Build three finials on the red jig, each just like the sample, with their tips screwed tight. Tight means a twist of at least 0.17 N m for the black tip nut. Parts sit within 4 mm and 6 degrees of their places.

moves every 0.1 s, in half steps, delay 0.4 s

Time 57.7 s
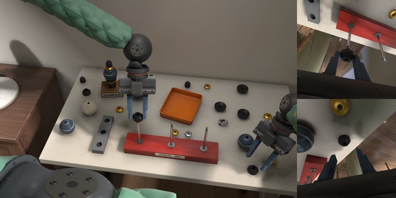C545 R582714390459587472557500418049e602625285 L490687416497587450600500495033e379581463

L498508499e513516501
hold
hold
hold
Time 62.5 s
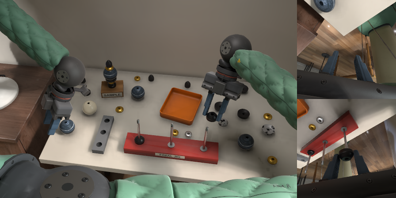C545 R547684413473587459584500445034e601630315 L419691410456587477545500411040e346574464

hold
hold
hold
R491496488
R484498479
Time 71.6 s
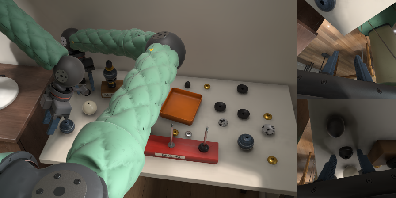C545 R433724485517586452594500534049e510633428 L418691410456587477546500411040e347573464

R501498498
hold
hold
hold
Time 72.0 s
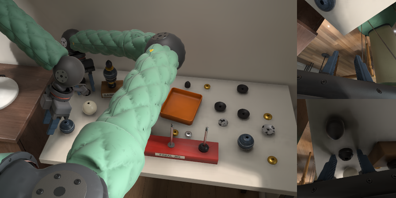C545 R433725485517586453594500534049e510633428 L418690410456587477545500411040e347573464

R501470498500504502500
R501442496500508502500
R503412495502510500500
R504398491500512500500e518452498
R515390486500518500500
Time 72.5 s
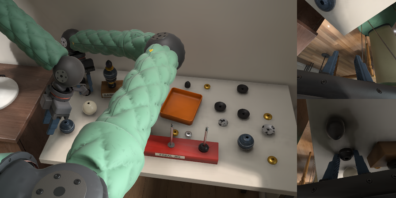C545 R433725485517586452594500534034e510634428 L418691410456587477546500411040e347573464

R531398474500520500500
R550416459498522500500
R563436447498524500500
R576458440498524500500e589482453
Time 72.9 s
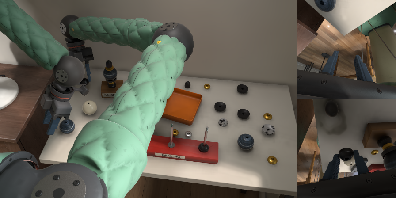C545 R434707484513587452597500526034e515625427 L418691410456587477545500411040e347573464

R583472434498522500500
R583484434498522500500
R583488434500522500500
R584490434500522500500e586502431
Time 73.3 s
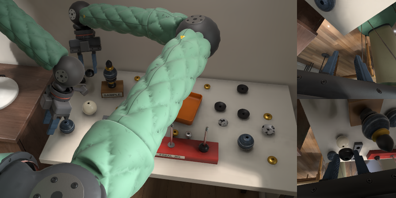C545 R443692477506587451599500512034e531616421 L418691410456587477545500411040e347573464

R584488434498522500500e581500428
R584488432498520500500e580498422
R582492432500520500500e575500420
R583490434500520498500
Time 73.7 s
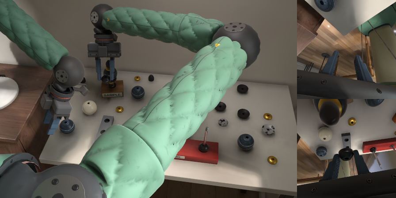C545 R462688462497587451600500494034e552613407 L418690410456587477546500411040e347573464

R583488434498522499500
R579486437498522500500e559502415
R581490435500522500500e561500405
R581490435500520500500e554500404
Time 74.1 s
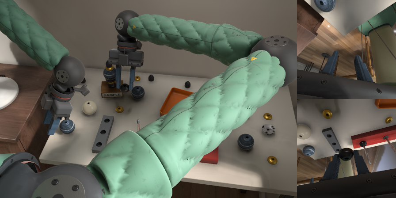C545 R480687448489587452598500479034e570611389 L419691410456587477546500411040e347573464

R581488435500520500500e548504404
R579486437498520500500e544504403
R578488439498520500500e537504402
R569490446500518498500e530504414
